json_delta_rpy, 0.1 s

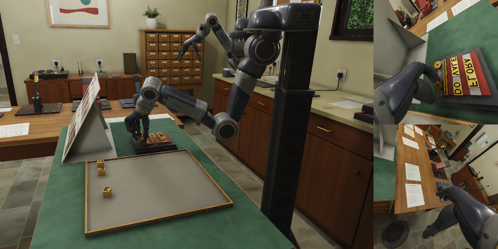R 340 -401 312, 0 0 -100, 97 -26 0, 96, tips 15 -12 123, 21 106 124, 4 106 125, -13 107 122, -28 104 102. L 512 166 50, -5 4 -100, -72 69 7, 29, tips 16 -24 125, 24 -68 126, 7 -69 125, -10 -42 56, -22 -41 51. Base. Camera 297 1156 446, 3 -95 -32, -100 -4 2

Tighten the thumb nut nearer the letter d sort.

{"left": {"rotation": {"roll": -0.2, "pitch": 0.3, "yaw": 9.3}, "grip": 0.38, "ring": {"ring_x": 0.0, "ring_y": -1.7, "ring_z": 3.3}}}
